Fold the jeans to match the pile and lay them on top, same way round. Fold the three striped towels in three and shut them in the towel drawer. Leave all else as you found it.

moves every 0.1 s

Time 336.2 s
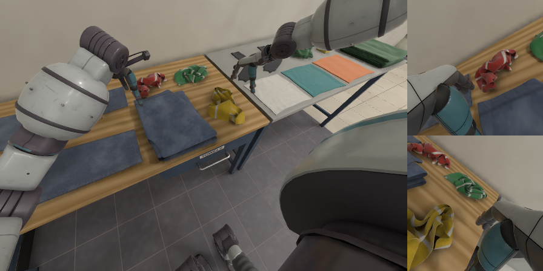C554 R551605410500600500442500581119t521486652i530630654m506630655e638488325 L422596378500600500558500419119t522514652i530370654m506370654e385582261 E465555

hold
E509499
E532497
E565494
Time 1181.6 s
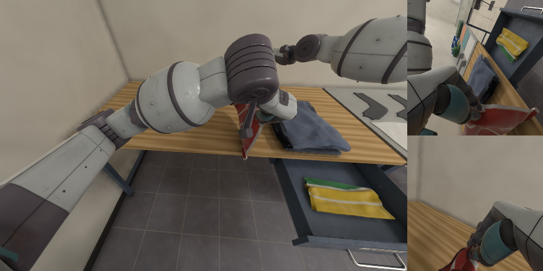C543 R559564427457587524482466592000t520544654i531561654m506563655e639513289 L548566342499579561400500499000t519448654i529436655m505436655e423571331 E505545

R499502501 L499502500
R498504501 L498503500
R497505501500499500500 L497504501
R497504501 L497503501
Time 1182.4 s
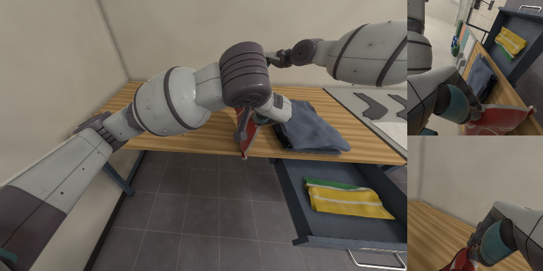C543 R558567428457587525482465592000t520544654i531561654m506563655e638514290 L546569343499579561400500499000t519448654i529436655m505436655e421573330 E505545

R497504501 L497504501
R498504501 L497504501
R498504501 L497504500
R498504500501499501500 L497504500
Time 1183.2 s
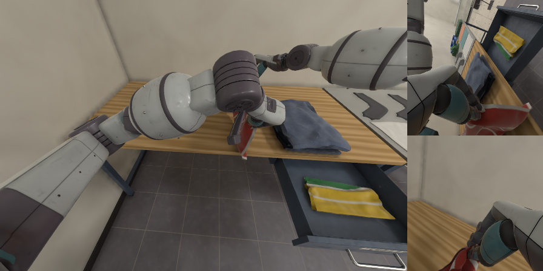C543 R555570428456586525481464591000t520544654i531561654m506563655e638516292 L543572343499579561400500499000t519448654i529436655m505436655e417575328 E505545

R498503500 L497503501
R498503500 L497503501
R498503501 L497503501501500500500
R498503501500499500500 L497503501
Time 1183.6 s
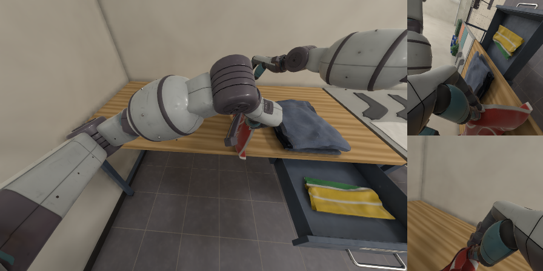C543 R554571428456586525481464591000t520544654i531561654m506563655e637516292 L542573344499579562400500499000t519448654i529436655m505436655e415576327 E505545

R498503500 L497503500
R498504500 L498503500
R498504500 L498503501
R498504500 L497503501
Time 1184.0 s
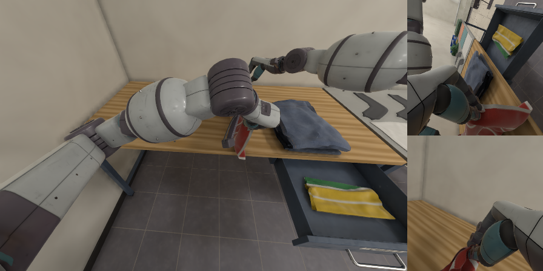C543 R554573429456586525480464591000t520544654i531561654m506563655e637517293 L541574344499579562400500499000t519448654i529436655m505436655e414577327 E505545

R498503500 L496503501
R497503500501499500500 L497503500
R497503500 L497503501
R498503500 L497504501
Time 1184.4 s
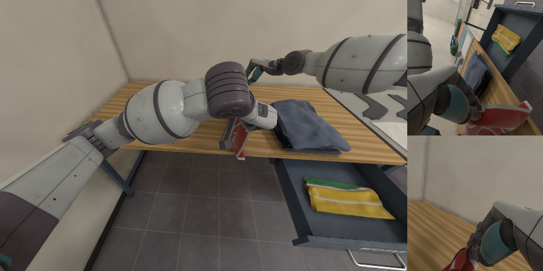C543 R552574429456586525480463591000t520544654i531561654m506563655e636518293 L540576344499579562400500499000t519448654i529435655m505436655e412578326 E505545

R498502501 L496503501
R498503501 L496503500
R497503500 L497503500
R497503500 L497503500
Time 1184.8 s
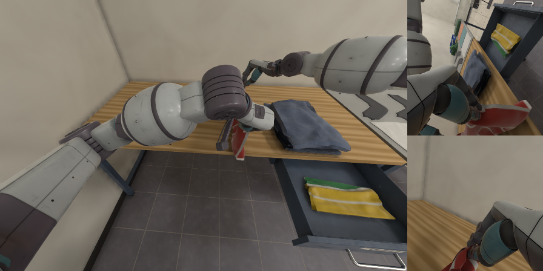C543 R552575429456586525480463591000t520544654i531561654m506563655e636518294 L538577345499579562400500499000t519448654i529435655m505436655e410579325 E505545

R498503500 L497503500
R498503500 L497503501
R498503500 L497503501501500500500
R498502500500499500500 L496503500
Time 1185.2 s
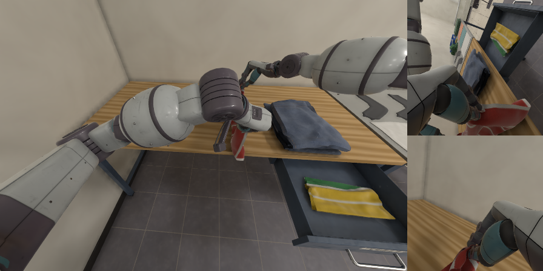C543 R551577429456586525480463591000t520544654i531561654m506563655e635518294 L537578345499578562400500499000t519448654i529435655m505436655e409579324 E505545

R498503500 L496503500
R498503500 L496503501
R497503500501500500500 L497503501
R498503500 L497503500
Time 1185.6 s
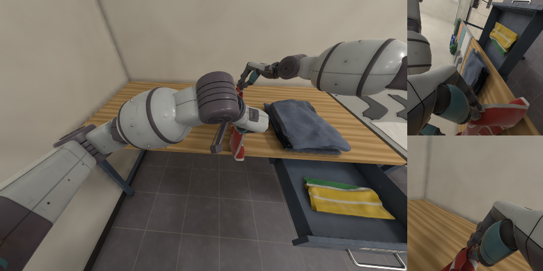C543 R549578429456586525479463590000t520544654i531561654m506563655e635519295 L535580345499578563400500499000t519448654i529435655m505436655e407580323 E505545

R498503500 L496503500
R498503500 L496503500
R498503501500499500500 L496503501
R498502501 L496503501
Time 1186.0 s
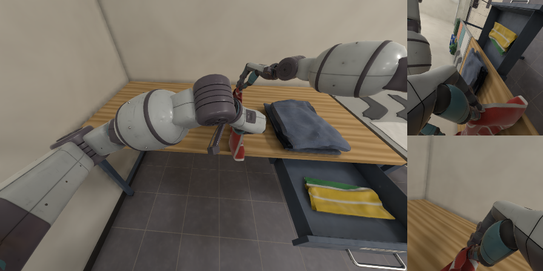C543 R549579429456586525478463590000t520544654i531561654m506563655e635519295 L534581345499578563400500499000t519448654i529435655m505436655e405581322 E505545

R498503500 L496503501
R497502500 L497502500
R497503500 L496502500
R498503500 L497503500
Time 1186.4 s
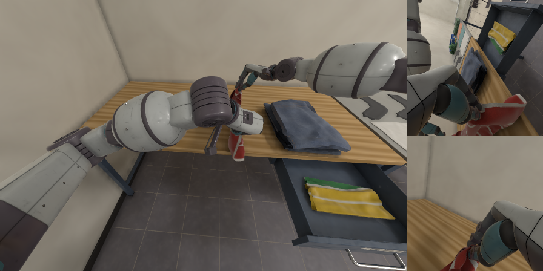C543 R548580429456586525478463590000t520544654i531561654m506563655e634520296 L532582345499578563400500499000t519448654i529435655m505436655e403581321 E505545

L498502500
hold
hold
L500500500
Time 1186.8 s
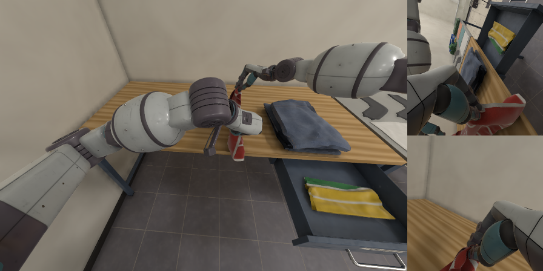C543 R548581429456586525478463590000t520544654i531561654m506563655e634519296 L532582345499578563400500499000t519448654i529435655m505436655e402582320 E505545

hold
R499501500 L499501500
R498502500 L498502500
R498502500 L496502500
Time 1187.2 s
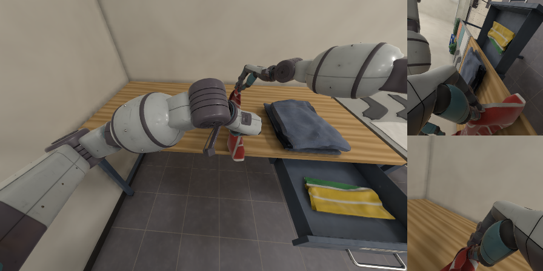C543 R547581429455586525478463590000t520544654i531561654m506563655e634519296 L531583345499578563400500499000t519448654i529435655m505436655e402582320 E505545

R498502500500499500500 L496503501
R498502500 L496503501501500500500
R498503500 L496503500
R497502500501500500500 L496502500
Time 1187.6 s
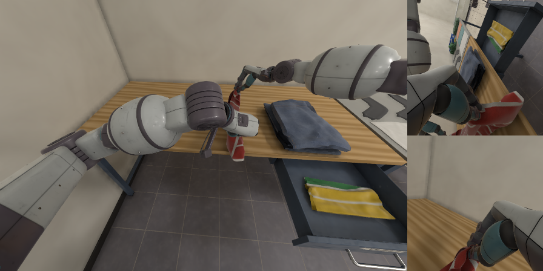C543 R546582429455586524477463590000t520544654i531561654m506563655e633521297 L529584345499577563400500499000t519448654i529435655m505436655e399583319 E505545

R497502500 L496503500
R497502500 L496503500
R498503500 L496503501
R498503500500499500500 L496503501
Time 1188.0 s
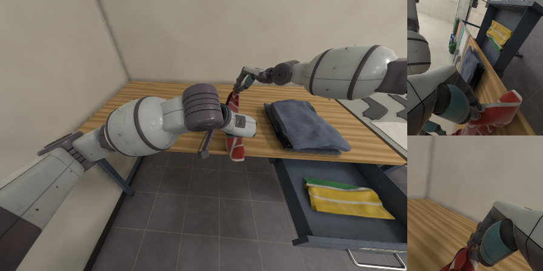C543 R545583429455586525477462590000t520544654i531561654m506563655e633520297 L528585346500577563400500499000t519448654i529435655m505436655e398583317 E505545

R498503500 L496503500
R499503500 L497503500
R498502500 L497502501
R498503500 L496503501
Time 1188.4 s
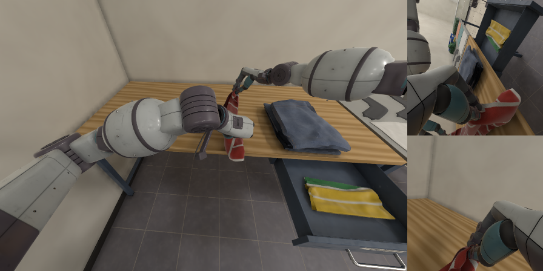C543 R544584429455586525477462590000t520544654i531561654m506563655e632521298 L526586346499577563400500499000t519448654i529435655m505436655e396584316 E505545

R498503500 L496503500
R498503500 L496503500
R498502500501499500500 L496502500
R498502500 L496503500
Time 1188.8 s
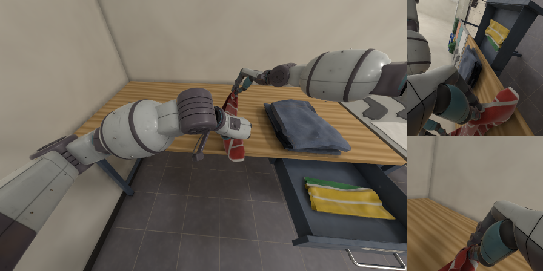C543 R543585429455586525476461589000t520544654i531561654m506563655e632522298 L524588346499577563400500499000t519448654i529435655m505436655e394584315 E505545

R498503500 L496503500501499500500
R497503500 L496503501
R498503500 L496503500e494498498
R498503500 L496503500
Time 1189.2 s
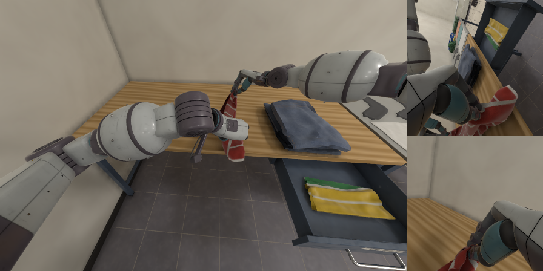C543 R543586429455586525476461589000t520544654i531561654m506563655e632522299 L523589346499577564400500498000t519448654i529435655m505436655e392584314 E505545

R498503500 L496502500
R498502500 L496503501
R498502500 L496503501
R497502500500499500500 L496503500
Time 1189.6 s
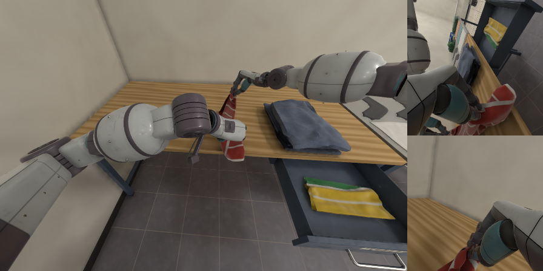C543 R542588429455586525476461589000t520544654i531561654m506563655e631522299 L521590346499577564400500498000t519448654i529435655m505436655e390584313 E505545

R497503500 L496502500
R498503500 L497502501
R499502500 L497502501
R498502500 L496503500
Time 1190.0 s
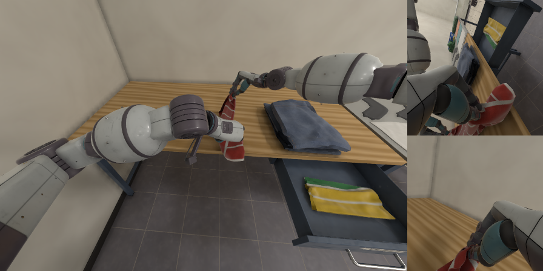C543 R541589429455586524475461589000t520544654i531561654m506563655e631523300 L520591347499577564400500498000t519448654i529435655m505436655e388584311 E505545

R498503500 L495503500
R498502500501499501500 L496503501
R498502500 L496503501
R499504500 L497503501
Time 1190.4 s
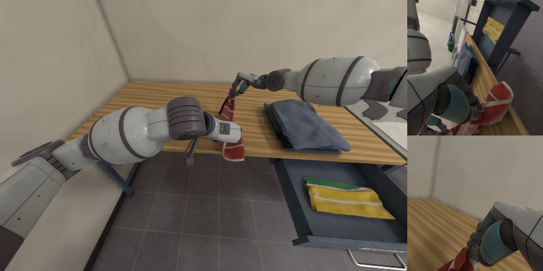C543 R540590429454585525475461588000t520544654i531561654m506563655e631525300 L518592347499577564400500498000t519448654i529435655m505436655e386585310 E505545

R498502500 L497502500501500500500
R498503500 L496502500
R498503500 L496503500
R498503500 L496503501
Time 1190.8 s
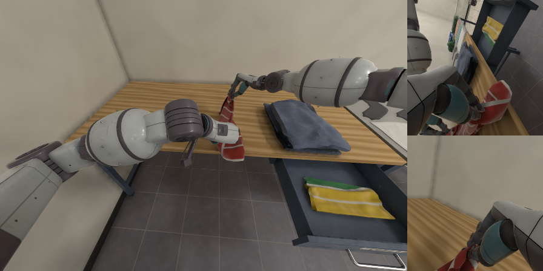C543 R539591429454585525475461588000t520544654i531561654m506563655e630525300 L516594347499576565400500498000t519448654i529435655m505436655e384585308 E505545

R498503500 L496503501
L496503500
R499503500 L496502500
R498502500 L496502500
